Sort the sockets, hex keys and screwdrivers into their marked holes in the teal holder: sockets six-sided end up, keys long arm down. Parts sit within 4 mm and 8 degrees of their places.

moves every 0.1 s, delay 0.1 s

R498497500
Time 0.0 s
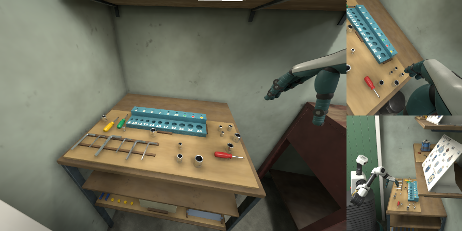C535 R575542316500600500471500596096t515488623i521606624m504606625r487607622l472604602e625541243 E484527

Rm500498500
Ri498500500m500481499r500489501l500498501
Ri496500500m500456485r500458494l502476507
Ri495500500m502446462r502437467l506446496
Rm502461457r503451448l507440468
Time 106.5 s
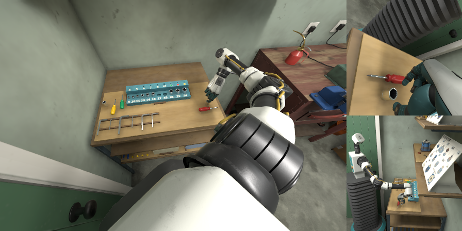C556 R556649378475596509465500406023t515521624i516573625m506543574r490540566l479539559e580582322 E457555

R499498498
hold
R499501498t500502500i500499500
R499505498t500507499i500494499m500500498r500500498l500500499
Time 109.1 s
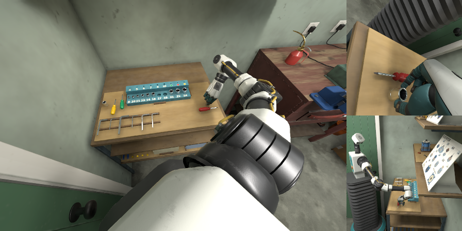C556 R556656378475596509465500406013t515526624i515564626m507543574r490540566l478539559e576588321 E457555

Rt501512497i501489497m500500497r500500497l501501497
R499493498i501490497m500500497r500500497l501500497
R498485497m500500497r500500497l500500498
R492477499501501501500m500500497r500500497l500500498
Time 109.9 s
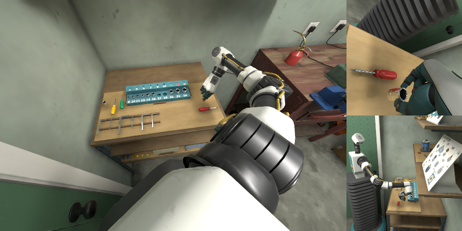C556 R546645380473595512462501408012t515527624i515564625m507544566r490541558l479540553e580581322 E457555

R448486511503506506500r499501498
R447490511503506506500
R447492510503506506500m500501498r499501499l500501499
R447494510504506506500
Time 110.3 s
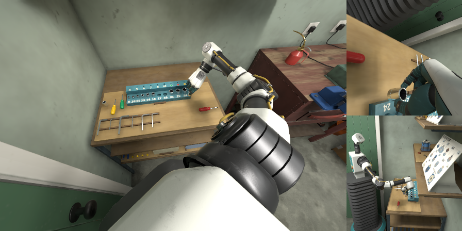C556 R524640385467592519453501412012t515527624i515564625m507544564r490542556l478541551e574587324 E457555

R447497511504505506500
R447500511503506506500
R448503511503506506500
R454508510503505505500
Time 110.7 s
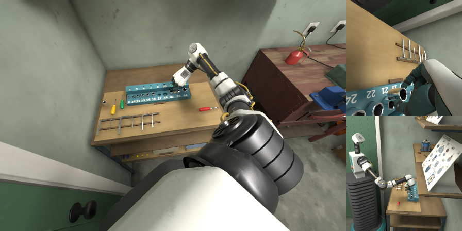C556 R502640390461589525446500416012t515527624i515564625m507545562r490542556l478542551e560597326 E457555

R462513509503504505500
R476515505502503503500
R490514501
R498509499
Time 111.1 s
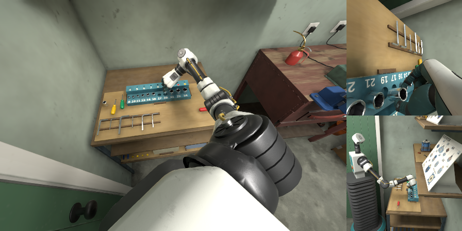C556 R488646393458586530442499419012t515527624i515564625m507545562r490542556l478542551e547603326 E457555

R501503499
R500499498501500500500
hold
hold
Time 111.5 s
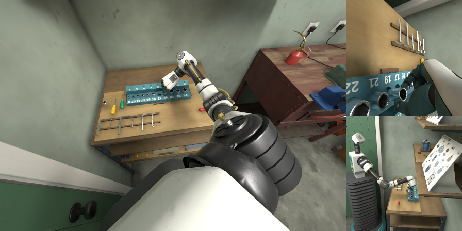C556 R487648393458585531442500419012t515527624i515564625m507545562r490542556l478542551e545604326 E457555

R500499497
R501501497
R501502496500500501500
R502502496
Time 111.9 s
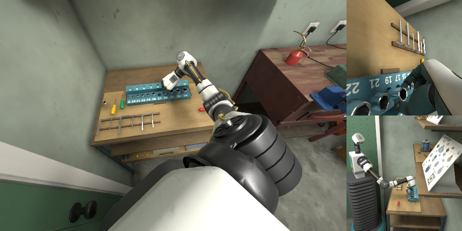C556 R488649393458585531442500419012t515527624i515564625m507545562r490542556l478542551e546604325 E457555

R503500496
R503499497500500499500
R500499499496500493500
R495499502491500488500
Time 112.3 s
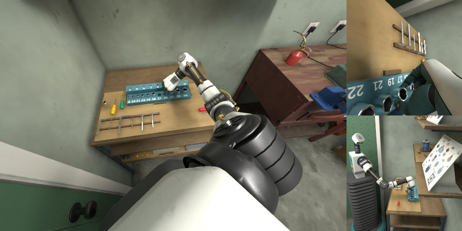C556 R489650392458586530442500419012t515527624i515564625m507545562r490542556l478542551e547605325 E457555

R491500505489500485500
R491502505489500485500
R494503501493500490500
R498502498
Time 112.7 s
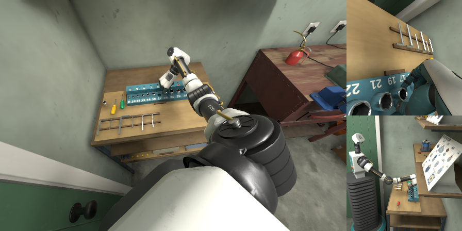C556 R487652394476596516442499419012t515527624i515564625m507545562r490542556l478542551e529599331 E457555

R501501497
R501499498501500499500
R500498498
hold
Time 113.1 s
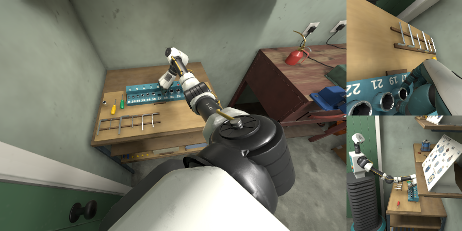C556 R486653394478596516442500419012t515527624i515564625m507545562r490542556l478542551e525597332 E457555

Rt501509498i501492498r500501500
Rt500503499i500497499
Rt500499500i500501500r500499500
Rt500497500i500503500r500499500
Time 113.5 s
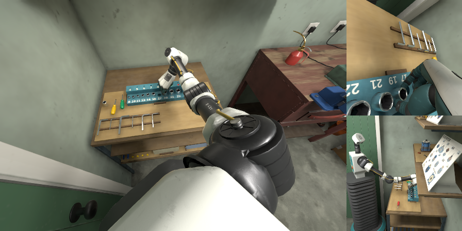C556 R486653394479596516442500419013t515527624i515565625m507545562r490543556l478542551e525597331 E457555

Rt500495500i500505500
hold
Rt500498500i500504500m500499504r500500503l500499503
Rm500498507r500499504
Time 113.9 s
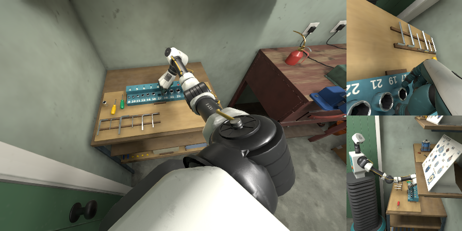C556 R486653394479596516442501419020t515522624i515570625m507544563r490542556l478542551e525597332 E457555

R500496498m500498507r500497504l501498506
R500489498m499500506r500499506
R499481498500501500500m499501505l500500503
R491474497500504498500l500500502
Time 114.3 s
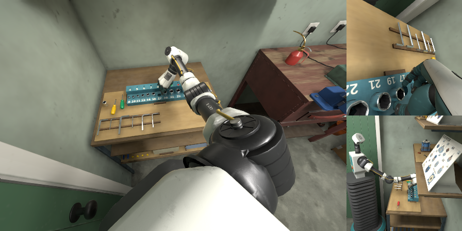C556 R486650394479596516442500419021t515522624i515572625m506543571r490540563l479539557e525597332 E457555

R482471496500508496500r500500502
R475473496500511495500
R474479497501511494500r500500501l501500501
R479485498501509495500
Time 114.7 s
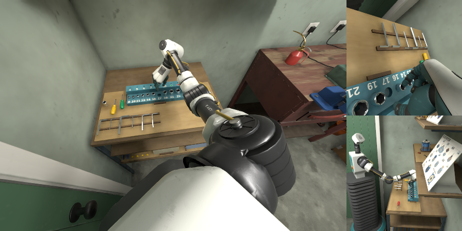C556 R479640393487597518432504427021t515522624i515572625m506543573r490540566l478539559e524599331 E457555

R486490498500507497500
R494494498
hold
hold
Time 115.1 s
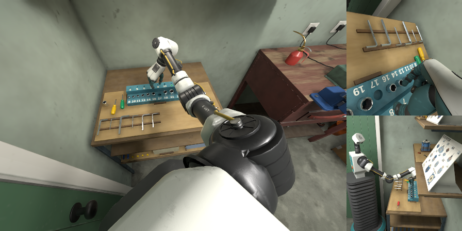C556 R474637393492598519427507432021t515522624i515572625m506543573r490540566l479539559e520599330 E457555

hold
hold
hold
B501498505
B503491518
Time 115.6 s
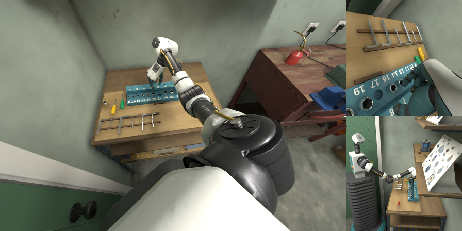C556 R474637393492598519427507432021t515522624i515572625m506543573r490540566l479539559e520599330 E457555

R500499499 B505482536
B508474551
B510470558
B509471556
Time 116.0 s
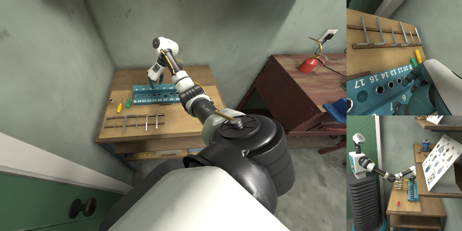C556 R475637394492598519427507432021t515522624i515572625m506543573r490540566l479539559e521599332 E457555

B507475548
B505483533
B502494514
hold
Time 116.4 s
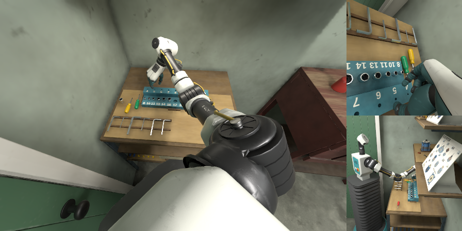C556 R473637392492598519427507432021t515522624i515572625m506543573r490540566l479539559e519599328 E457555

hold
hold
hold
hold
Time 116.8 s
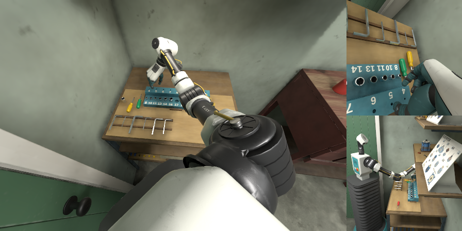C556 R474637393492598520427508432021t515522624i515572625m506543573r490540566l479539559e521600331 E457555

hold
hold
hold
hold
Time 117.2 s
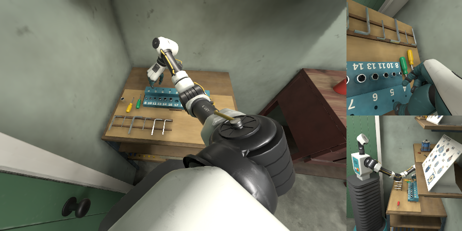C556 R474637393492598519427507432021t515522624i515572625m506543574r490540566l479539559e520599329 E457555

hold
R492499497500504500500
R481499495501508501500
R470499493501512502500
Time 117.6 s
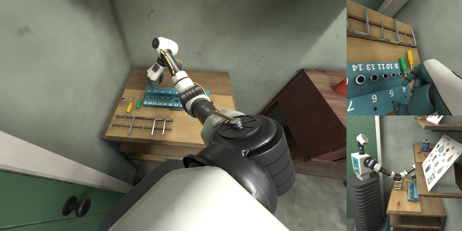C556 R473637393492598519426507434021t515522624i515572625m506543573r490540566l479539559e520600330 E457555

R464499491501515502500
R458500490501517502500
R457501490501518502500
R455502490501519502500
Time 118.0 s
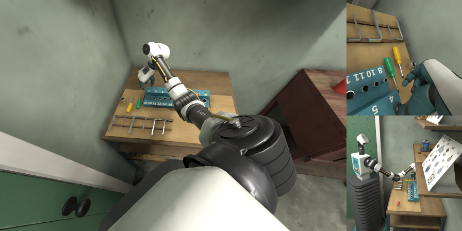C556 R459638390494597522413506450021t515522624i515572625m506543574r490540566l479539559e513604324 E457555

R457502490501518502500
R457503490502518502500
R456504490502518502500
R456506490501518502500
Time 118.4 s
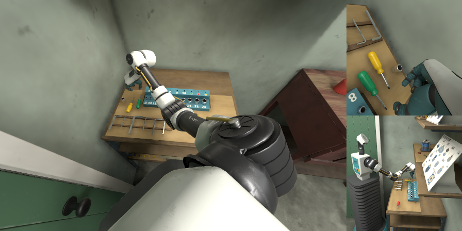C556 R438640386498597524402504479021t515522624i515572625m506543574r490540566l479539559e498608314 E457555

R457507490501518503500
R463511491502516502500
R472514493502512501500
R483514495501507501500
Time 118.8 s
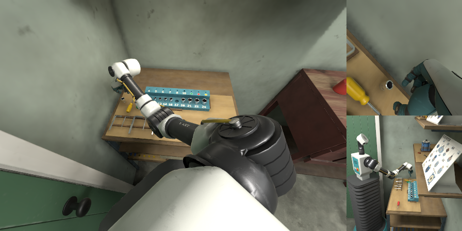C556 R423644383501597525400501501021t515522624i515572625m506543574r490540566l479539559e489608308 E457555

R494512498
R500507499
hold
hold
